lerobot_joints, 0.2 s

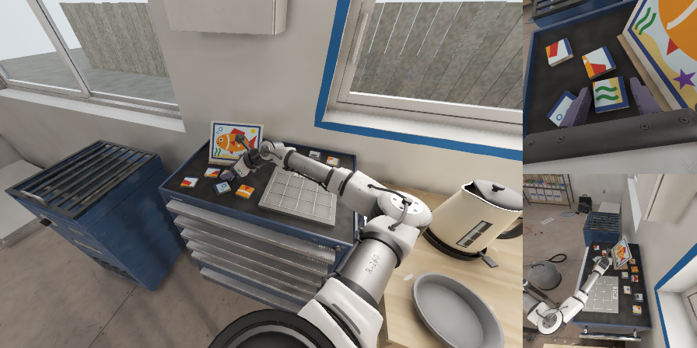R joints 45 89 -93 100 -68 41 -31, 801 207 982, 20 74 -64, 96 -26 0, 61. Torso joints 669. Base. Camera 253 11 1469, 74 9 -66, 13 -99 0
{"j1.pos": 45.2, "j2.pos": 89.3, "j3.pos": -93.0, "j4.pos": 99.8, "j5.pos": -67.6, "j6.pos": 41.2, "j7.pos": -31.4, "grip.pos": 55, "t1.pos": 669.4, "forward.pos": 0.0, "left.pos": 0.0, "turn_left.pos": 0.0}

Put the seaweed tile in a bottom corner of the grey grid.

{"j1.pos": 45.2, "j2.pos": 89.2, "j3.pos": -93.0, "j4.pos": 99.7, "j5.pos": -67.7, "j6.pos": 41.1, "j7.pos": -31.4, "grip.pos": 19, "t1.pos": 669.4, "forward.pos": 0.0, "left.pos": 0.0, "turn_left.pos": 0.0}
